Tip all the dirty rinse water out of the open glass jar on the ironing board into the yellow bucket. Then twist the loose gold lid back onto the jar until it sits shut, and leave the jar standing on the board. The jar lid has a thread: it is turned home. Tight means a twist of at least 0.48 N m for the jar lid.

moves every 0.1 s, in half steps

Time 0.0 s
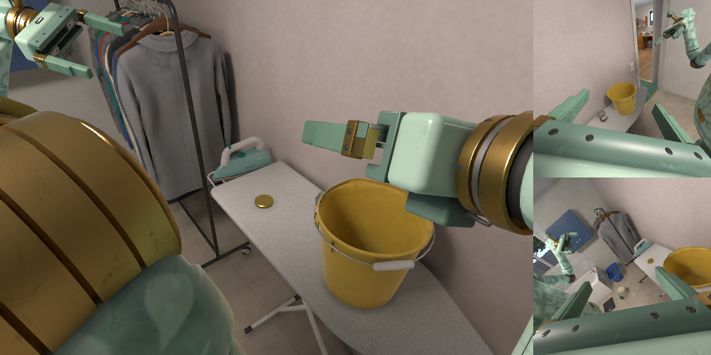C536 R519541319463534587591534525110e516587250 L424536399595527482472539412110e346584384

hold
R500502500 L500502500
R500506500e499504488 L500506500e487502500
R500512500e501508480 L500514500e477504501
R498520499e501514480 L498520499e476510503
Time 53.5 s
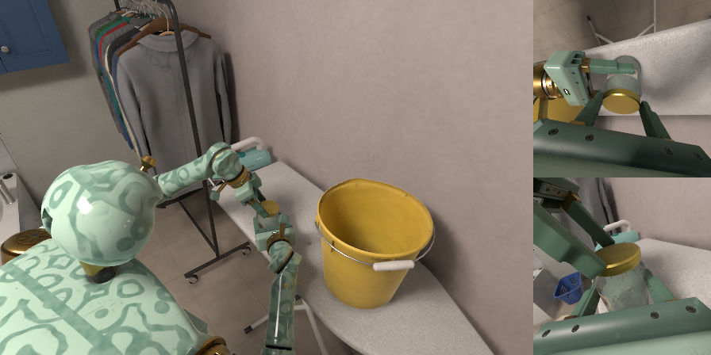C536 R492674437479515597598499521070e495694317 L492662432550586505489501599063e399645426

hold
hold
hold
hold
hold
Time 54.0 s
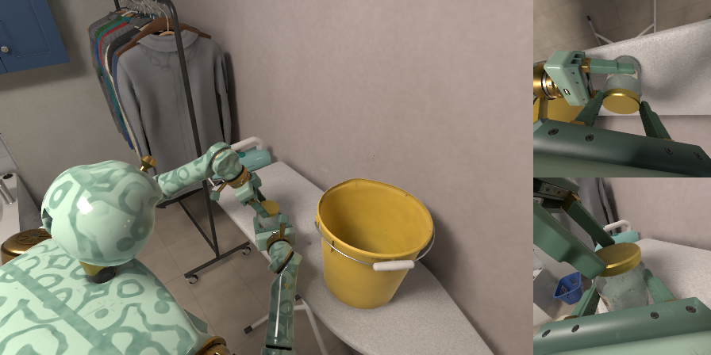C536 R492674437479515597598499521070e495694317 L492662432550586505489501599063e399645426

hold
hold
hold
hold
hold
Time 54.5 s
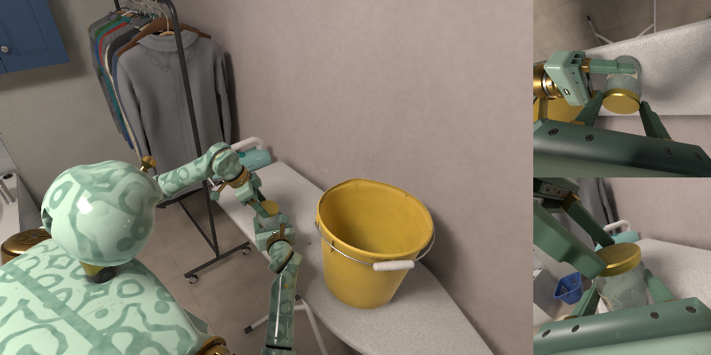C536 R492674437479515597598499521070e495694317 L492662432550586505489501599063e399645426

hold
hold
hold
hold
hold
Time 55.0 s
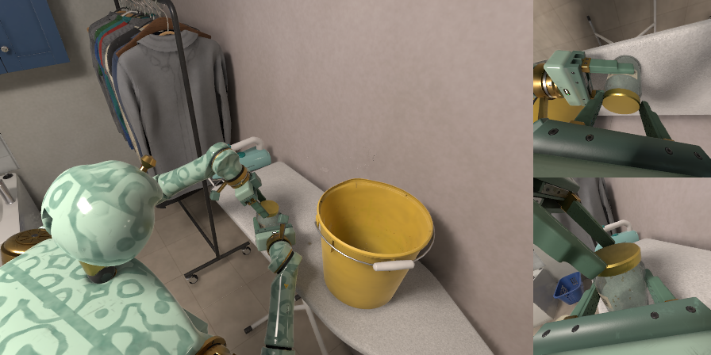C536 R492674437479515597598499521070e495694317 L492662432550586505489501599063e399645426

hold
hold
hold
hold
hold
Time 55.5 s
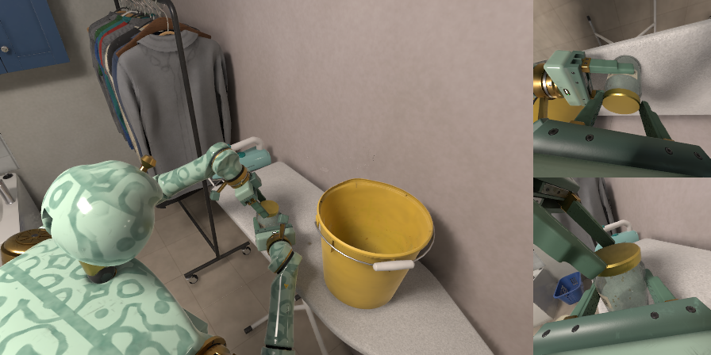C536 R492674437479515597598499521070e495694317 L492662432550586505489501599063e399645426

hold
hold
hold
hold
hold
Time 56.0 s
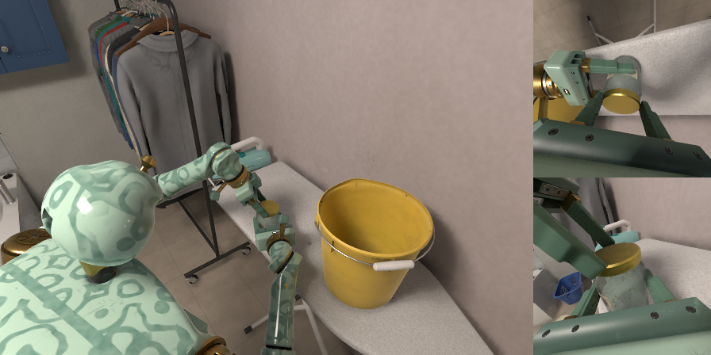C536 R492674437479515597598499521070e495694317 L492662432550586505489501599063e399645426

hold
hold
hold
hold
hold
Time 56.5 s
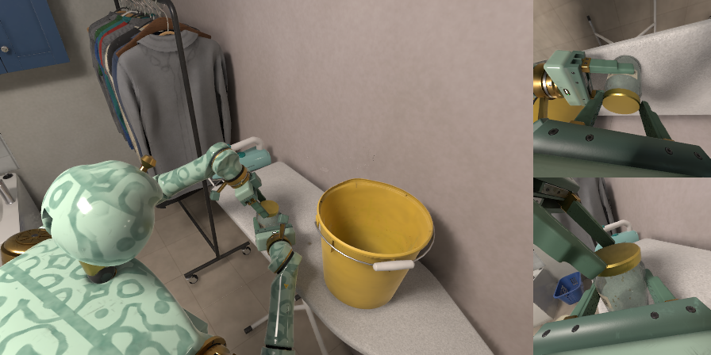C536 R492674437479515597598499521070e495694317 L492662432550586505489501599063e399645426

hold
hold
hold
hold
hold
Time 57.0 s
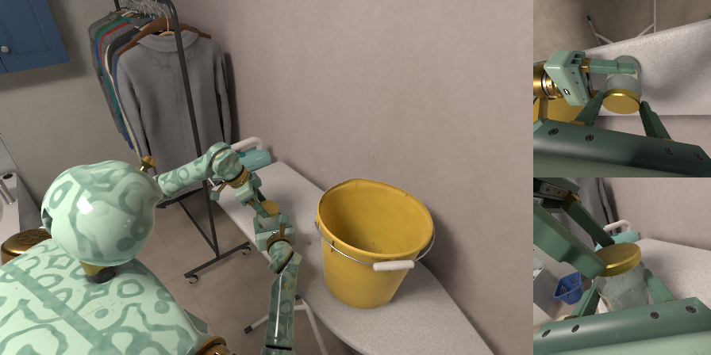C536 R492674437479515597598499521070e495694317 L492662432550586505489501599063e399646426

hold
hold
hold
hold
hold
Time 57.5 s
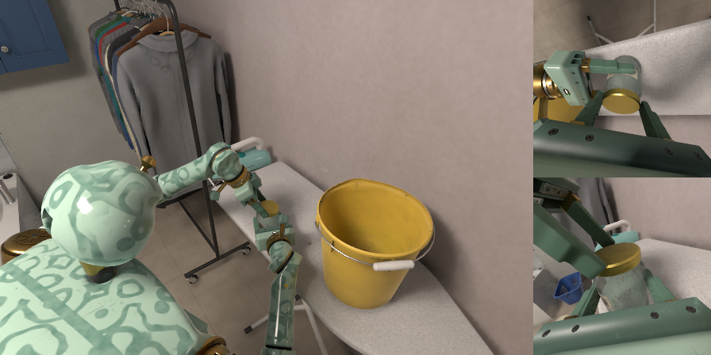C536 R492674437479515597598499521070e495694317 L492662432550586505489501599063e399646426

hold
hold
hold
hold
hold
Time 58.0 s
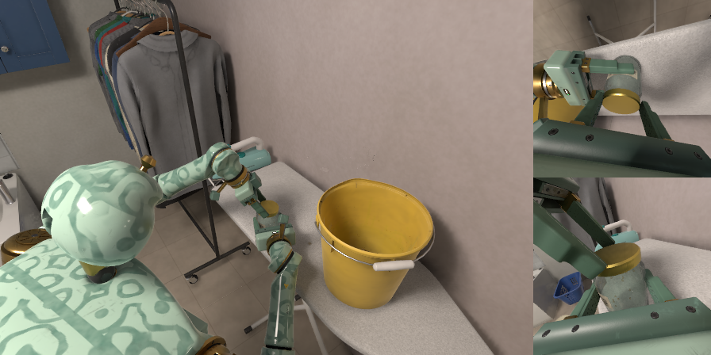C536 R492674437479515597598499521070e495694317 L492662432550586505489501599063e399646426

hold
hold
hold
hold
hold
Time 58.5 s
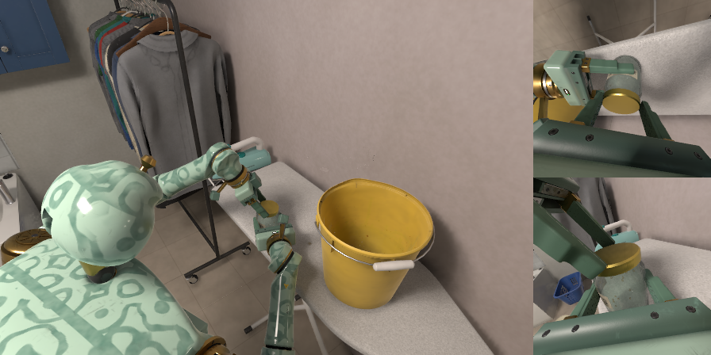C536 R492674437479515597598499521070e495694317 L492662432550586505489501599063e399646426

hold
hold
hold
hold
hold
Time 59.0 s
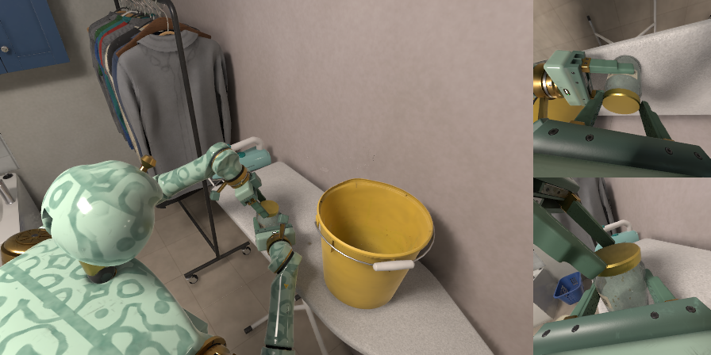C536 R492674437479515597598499521070e495694317 L492662432550586505489501599063e399646426

hold
hold
hold
hold
hold
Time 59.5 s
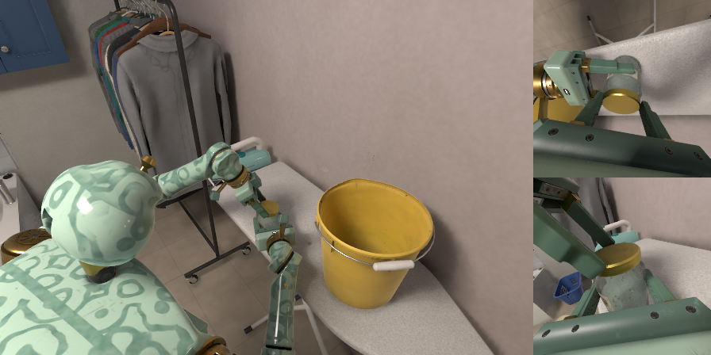C536 R492674437479515597598499521070e495694317 L492662432550586505489501599063e399646426

hold
hold
hold
hold
hold
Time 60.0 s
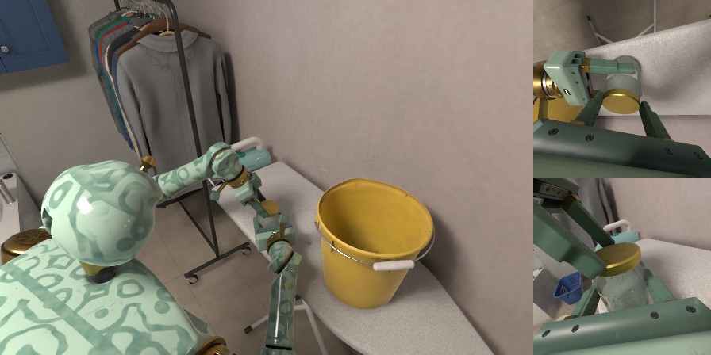C536 R492674437479515597598499521070e495694317 L492662432550586505489501599063e399646426

hold
hold
hold
hold
hold
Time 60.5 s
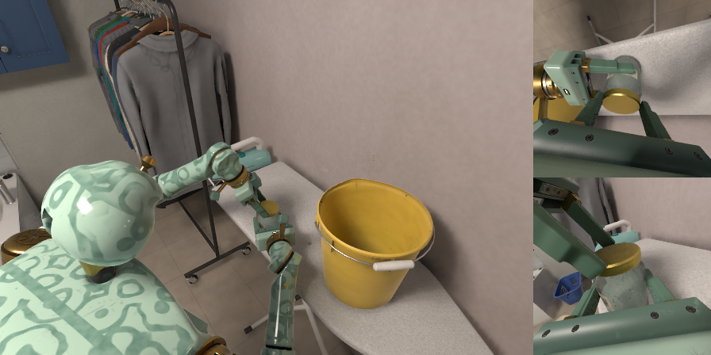C536 R492674437479515597598499521070e495694317 L492662432550586505489501599063e399646426

hold
hold
hold
hold
hold
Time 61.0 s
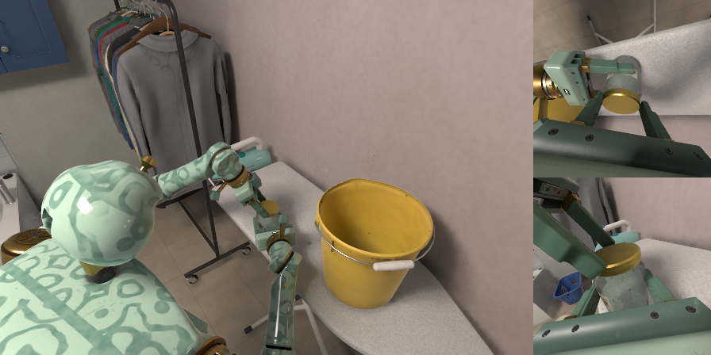C536 R492674437479515597598499521070e495694317 L492662432550586505489501599063e399646426

hold
L500502500502500501527
hold
hold
hold
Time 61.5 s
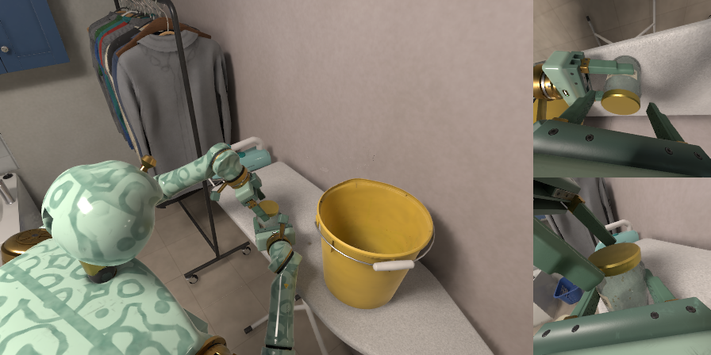C536 R492674437479515597598499521070e495694317 L492663432550587506489500599090e399646426

L499498497501498503500
L500498500497494510500
L502500501496490516500
L500500500495488522500
L500500500494486524500
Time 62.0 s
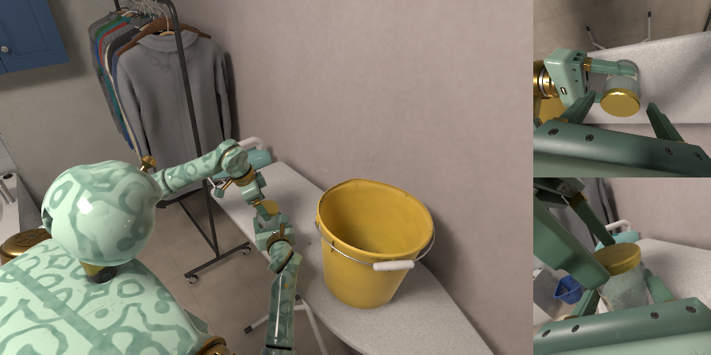C536 R492674437479515597598499521070e495694317 L492663432537593506481501598090e404640426

L500500500493486526500
L500502500494486529500
L500502500494484529500
L500500500493484526500
L500500500494486524500
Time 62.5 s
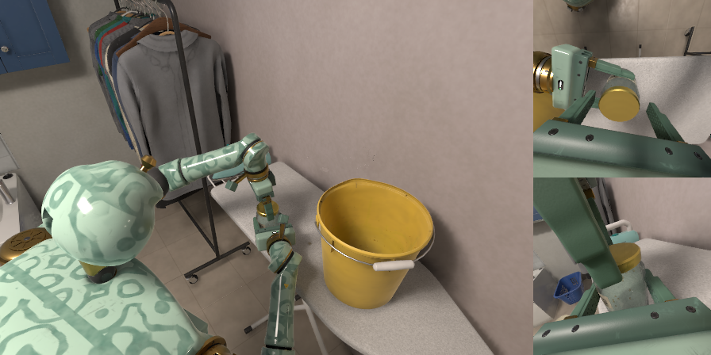C536 R492674437479515597598499521070e495694317 L492664432511599503467501594090e416629422

L501500498496488520500
L501500498496490516500
L500500500499494511500
L498498499500498504500
L498498499
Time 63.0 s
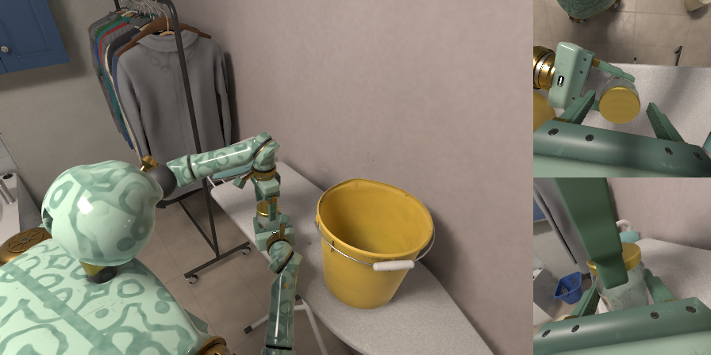C536 R492674437479515597598499521070e495694317 L493664432500600501461499592090e423624418

hold
hold
hold
hold
hold
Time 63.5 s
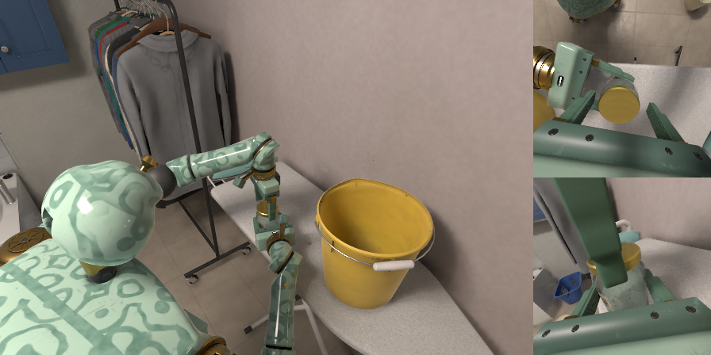C536 R492674437479515597598499521070e495694317 L493664432500600501461499592090e423624418

hold
hold
hold
hold
hold
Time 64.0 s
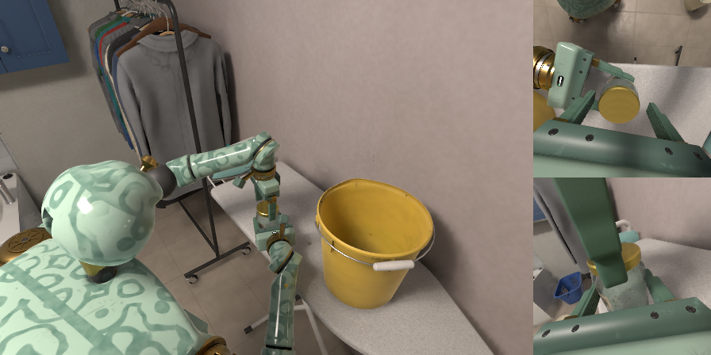C536 R492674437479515597598499521070e495694317 L493664432500600501461499592090e423624418

hold
hold
hold
hold
hold
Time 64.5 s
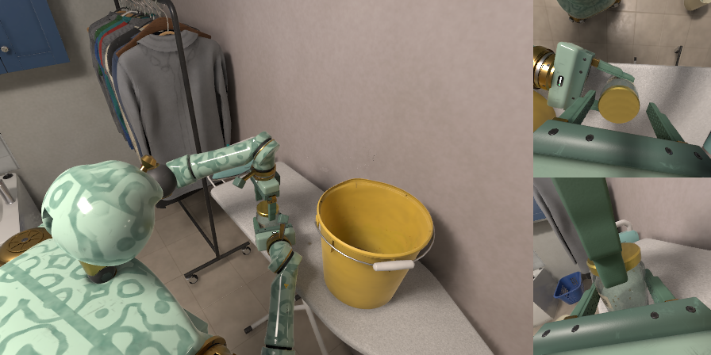C536 R492674437479515597598499521070e495694317 L493664432500600501461499592090e423624418

hold
hold
hold
hold
hold
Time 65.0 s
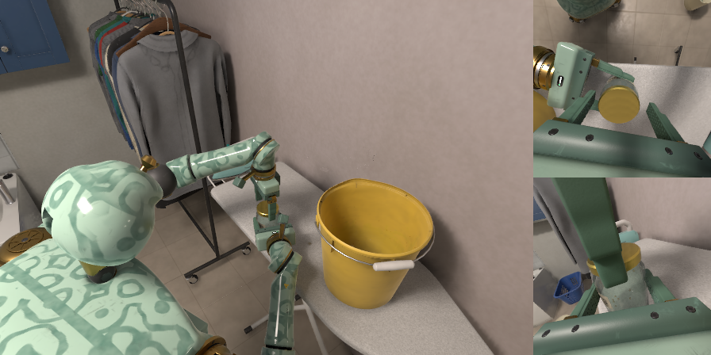C536 R492674437479515597598499521070e495694317 L493664432500600501461499592090e423624418

hold
hold
hold
hold
hold
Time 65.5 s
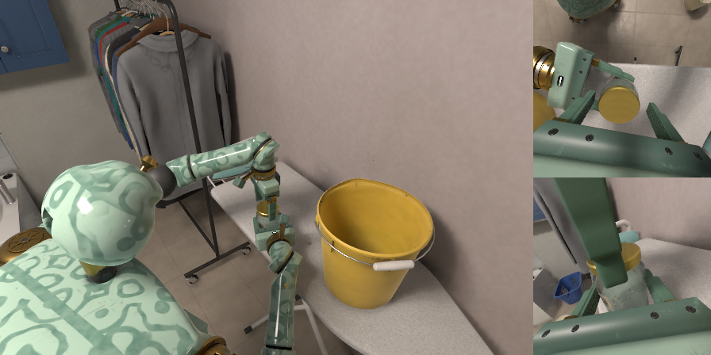C536 R492674437479515597598499521070e495694317 L493664432500600501461499592090e423624418

hold
hold
hold
hold
hold
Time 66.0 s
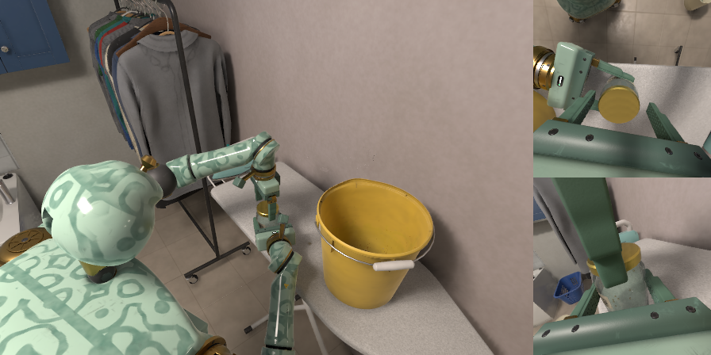C536 R492674437479515597598499521070e495694317 L493664432500600501461499592090e423624418

hold
hold
hold
hold
hold
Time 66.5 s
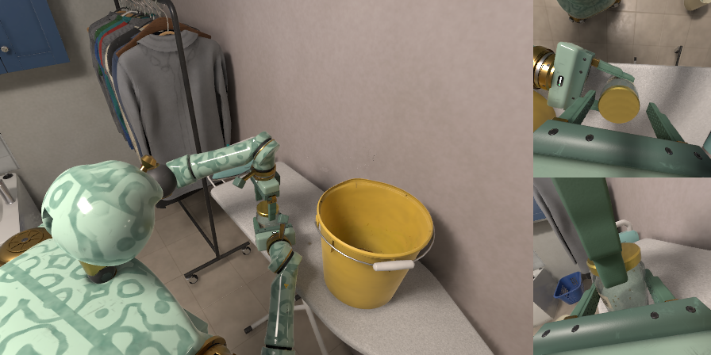C536 R492674437479515597598499521070e495694317 L493664432500600501461499592090e423624418

hold
hold
hold
hold
hold
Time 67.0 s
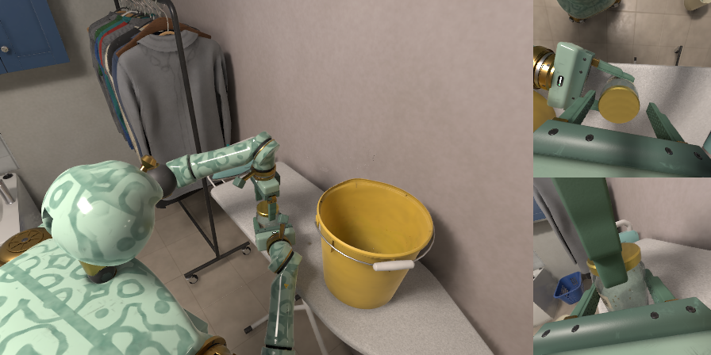C536 R492674437479515597598499521070e495694317 L493664432500600501461499592090e423624418

hold
hold
hold
hold
hold
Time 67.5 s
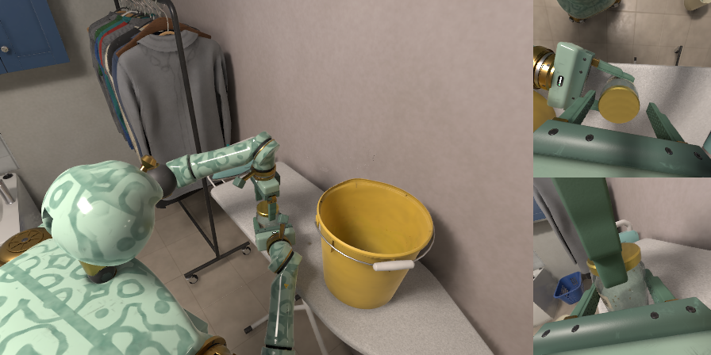C536 R492674436479515597598499521070e495694317 L493664432500600501461499592090e423624418

hold
hold
hold
hold
hold
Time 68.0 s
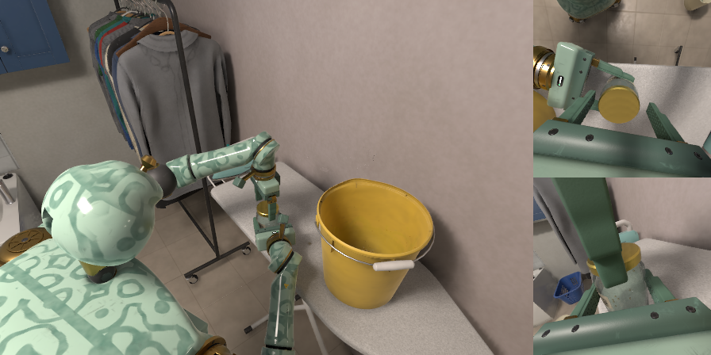C536 R492674436479515597598499521070e495694317 L493664432500600501461499592090e423624418

hold
hold
hold
hold
hold
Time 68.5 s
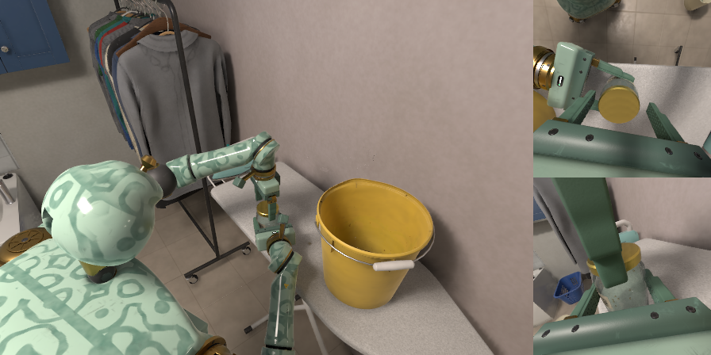C536 R492674436479515597598499521070e495694317 L493664432500600501461499592090e423624418

hold
hold
hold
hold
hold
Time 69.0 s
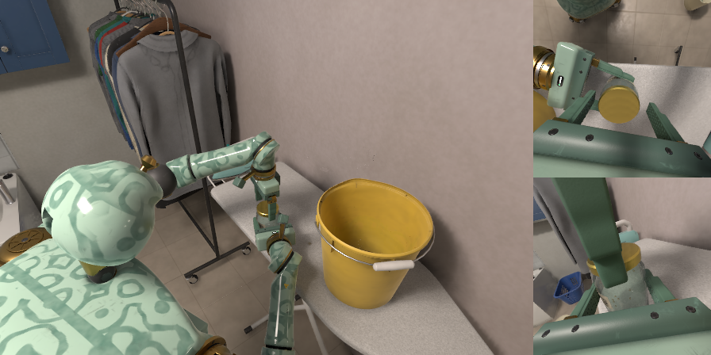C536 R492674436479515597598499521070e495694317 L493664432500600501461499592090e423624418

hold
hold
hold
hold
hold
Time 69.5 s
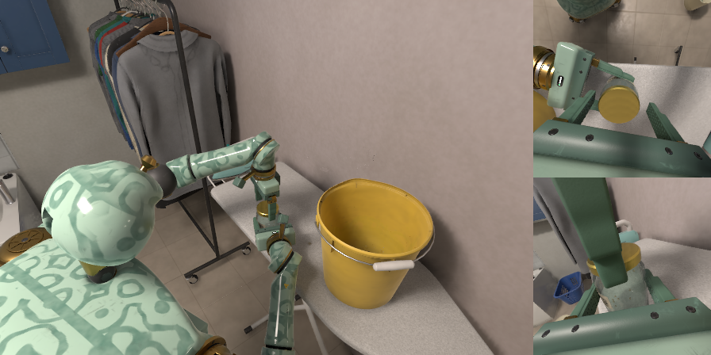C536 R492674436479515597598499521070e495694317 L493664432500600501461499592090e423624418

hold
hold
hold
hold
hold
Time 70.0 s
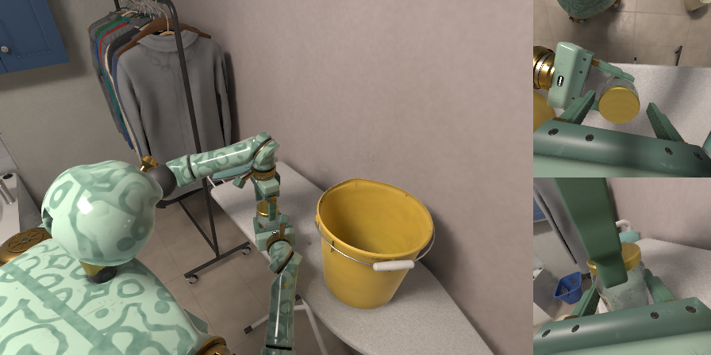C536 R492674436479515597598499521070e495694317 L493664432500600501461499592090e423624418

hold
hold
hold
hold
hold
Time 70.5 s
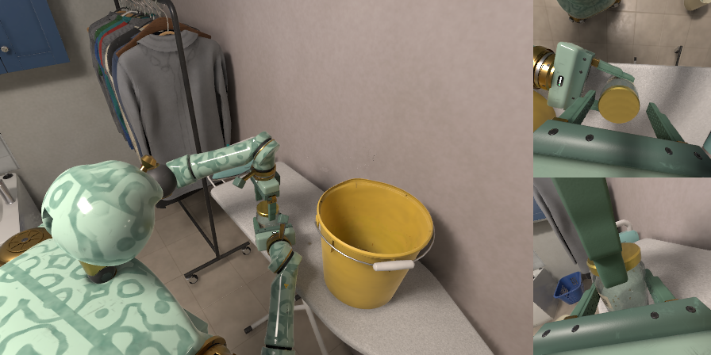C536 R492674436479515597598499521070e495694317 L493664432500600501461499592090e423624418

hold
hold
L505502498
L510502498500500500460
L506500497500500500460
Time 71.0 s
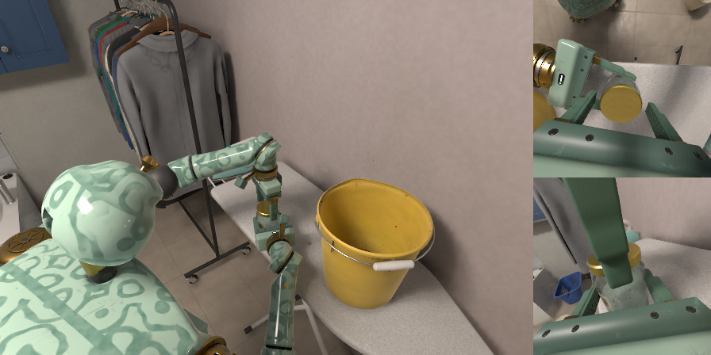C536 R492674436479515597598499521070e494694317 L494665431500600501461499592068e424624417

L501498498500500500460
L500500500500500500490
L500500500500500500490
L500502500500500500490
L500504500500502500500
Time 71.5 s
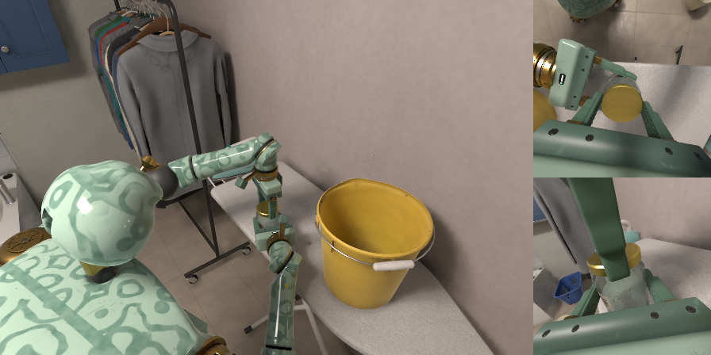C536 R492674436479515597598499521070e495694317 L494665432500600501461499592067e424624417

L500504500500514500500
L500504500500532500500
L500504500499556502500e495482502
L500504500499574502500
L500504500499590502500
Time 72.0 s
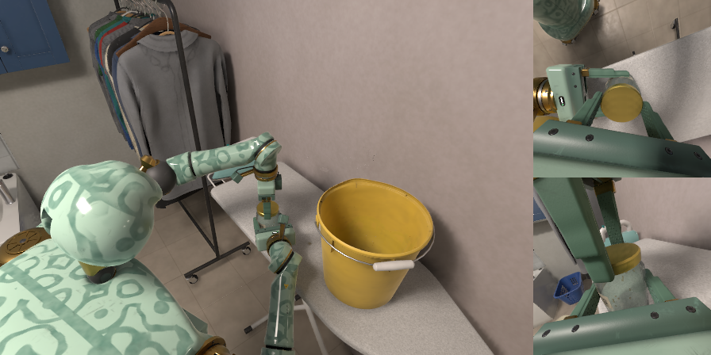C536 R492674436479515597598499521070e494694317 L494665432500600501508499600067e424620418

L500504500499600502500
L500504500501604503500
L498504499500606504500
L499504497500604504500
L499504497500604504500
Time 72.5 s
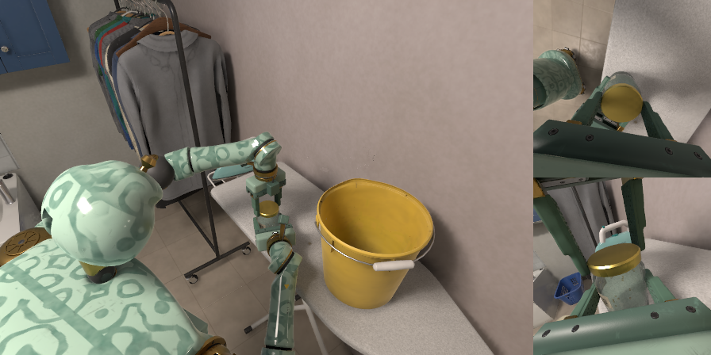C536 R492674436479515597598500521070e494694317 L494665432501600500587499549067e423617418

L498504499502606505500
R500500500498500499500 L496504498502606505500
L496504498502606505500
L496502498503606504500
L496502498503604504500
